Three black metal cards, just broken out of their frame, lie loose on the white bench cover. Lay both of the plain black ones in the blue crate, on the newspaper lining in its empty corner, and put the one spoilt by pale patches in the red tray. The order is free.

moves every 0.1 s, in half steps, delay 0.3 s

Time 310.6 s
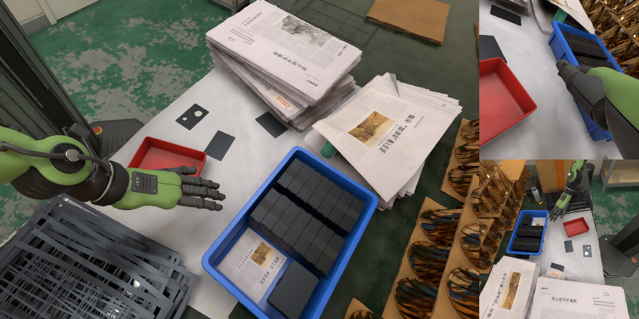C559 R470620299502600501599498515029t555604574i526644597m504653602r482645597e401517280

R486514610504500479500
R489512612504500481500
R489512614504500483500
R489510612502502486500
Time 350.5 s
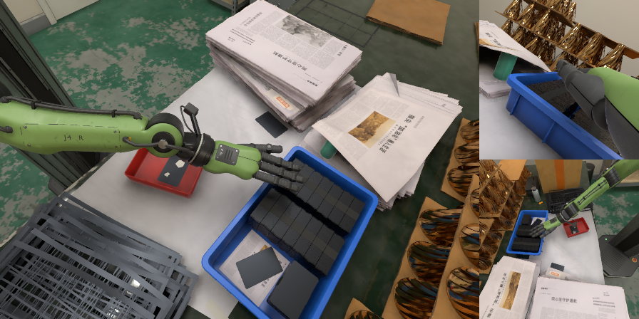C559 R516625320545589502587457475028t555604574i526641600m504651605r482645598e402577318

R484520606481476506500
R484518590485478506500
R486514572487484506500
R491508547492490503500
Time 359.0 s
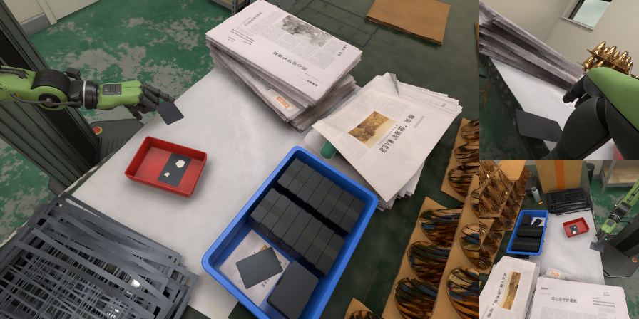C559 R450633369550586514584448515070t517489624i515606624m506543575r490540567e342573342

R485518512521506475500i500489500
R483518514523508475500i500488500
R488516515523506475500t500502498i500488500
R496514517517506476500t500509500i500488500
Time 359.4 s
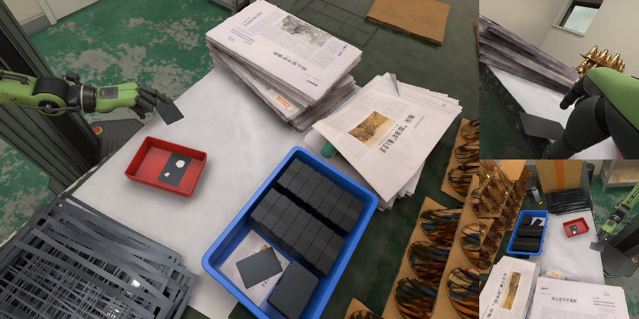C559 R448635371557580519580440508049t515503626i515591625m506543574r490540566e341573345

R506512515509504477500t500511500i500488500
R515510508502502482500t500511500i500489500
R520508502495500489500t500510500i500495500
R518504498491500491500t500510500i500496500
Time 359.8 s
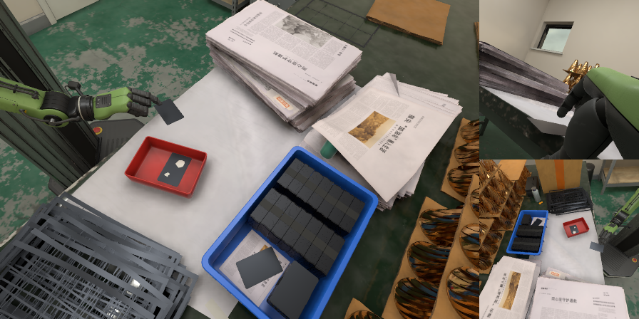C559 R446637374572564528568427494037t515507625i515576625m506543574r490540566e344577352

R514504498491500493500t500511500
R514502498493500495500t500502499i500494499
R512502501495500494500t501508498i501489497m500500498r500500498
Rt500502499i500498499m500501500r501500500
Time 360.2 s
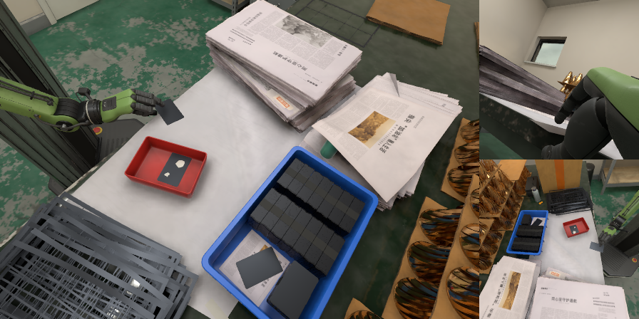C559 R450639375578557526559420495019t515521625i516567626m506543574r490540566e350580354

Rt500509499i500495499m500500499r500500499
R500500500t500513497i501492497m500500497r500500497
Rt501514496i502489496
Rt499497502i499503503m500500502r500500502
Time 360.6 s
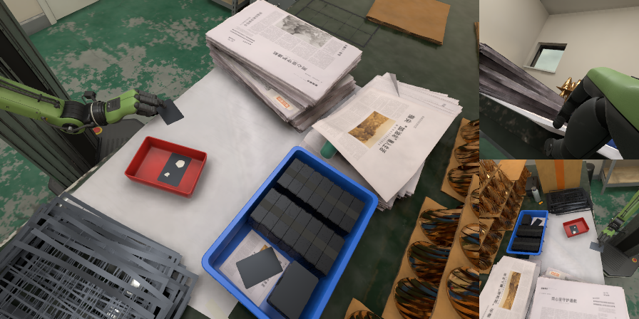C559 R452639375581554524556417498007t516529623i516558624m506543573r490540565e352582354

Rt500495502i499506502m500500503r500500503
Rt500504499i500497499m500501500r500500501
Rt502518494i503483493m500500497r500500497
Rt502519493i503483493
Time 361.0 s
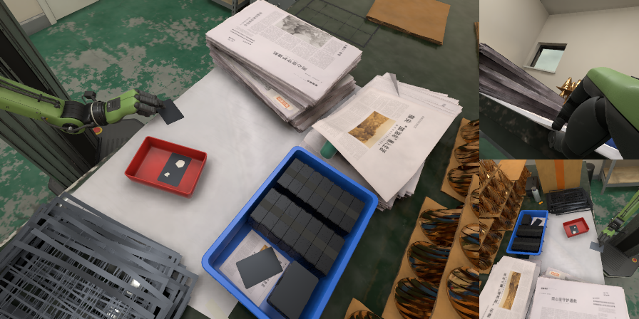C559 R452639375581554524556417498000t515537622i517554623m506543571r490540563e352582354

Rt502515495m500500497r500500497
Rm500500497r500500497
Rm500500497
Rm500500497r500501497
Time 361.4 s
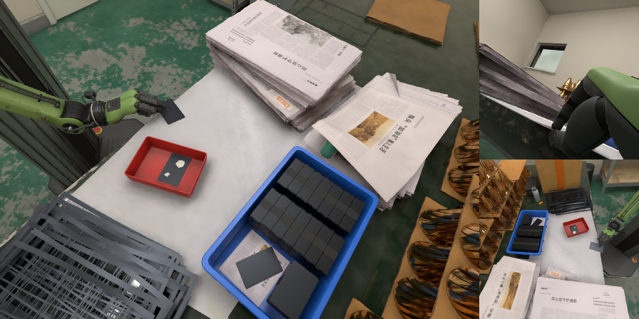C559 R452639375581554524556417498000t516540622i517553623m506544571r490540563e352582354

Rt502513495m500500497r500501497
hold
Rm500500497r500501498
hold
hold
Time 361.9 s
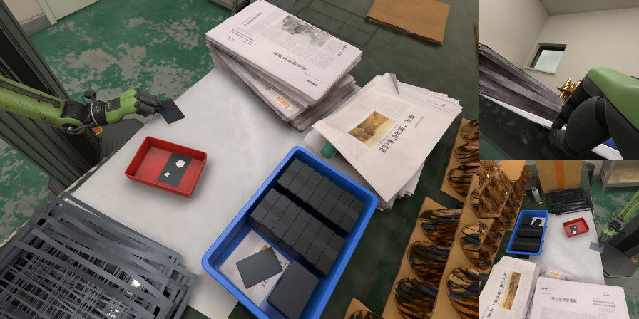C559 R452639375581554524556417498000t515540622i517553623m506544566r490541558e352582354

Rm500501499r500501499
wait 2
R500486500
R504468498500498500500
R521458494500496498500t502513495i503485494
R541454489500494498500
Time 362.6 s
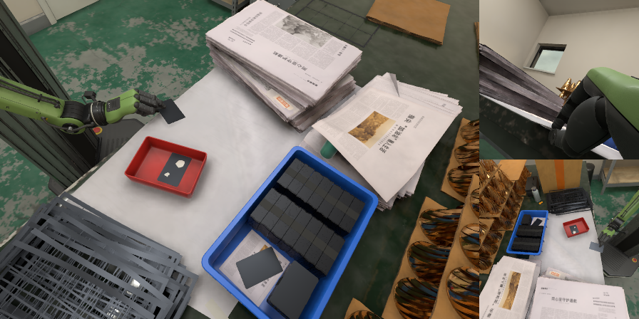C559 R452638375581554524556417498000t515540622i517553623m507545563r490543556e352582354

R557448484498492500500
R566444476496490504500t503515495i499487494
R575442465495488507500
R582444457495486507500
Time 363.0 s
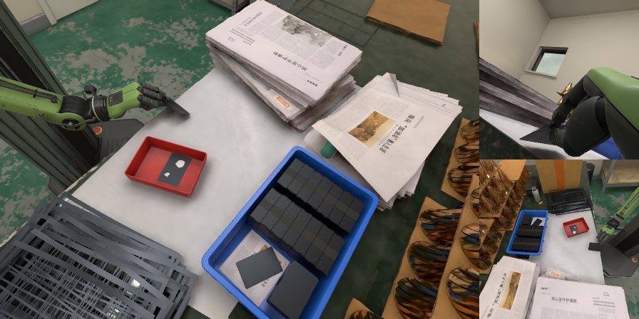C559 R458630374580553526555417500000t514542622i522549623m506545563r490543556e351580351

R585454448493488509500t504507497i496495497
R586462442491492511500i496496498
R583468436491496513500i497494497
R581470430493502513500i500492496
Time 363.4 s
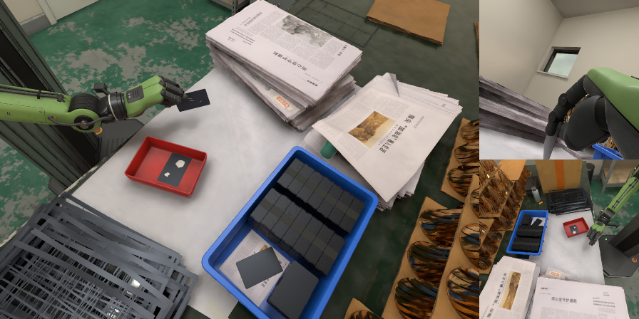C559 R474618366575558532559420509000t513553618i523543620m506545563r490543556e359580336

R576474425493506513500
R572476421493508513500
R565478418493512511500
R561478413493514511500
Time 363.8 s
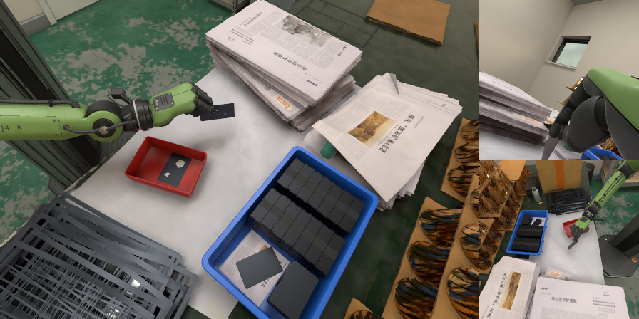C559 R491611352568567531566426515000t507552618i518542620m506545563r490543556e374576318

R556482409493518513500
R550484406493522513500
R543488403495524513500
R535492399495526513500
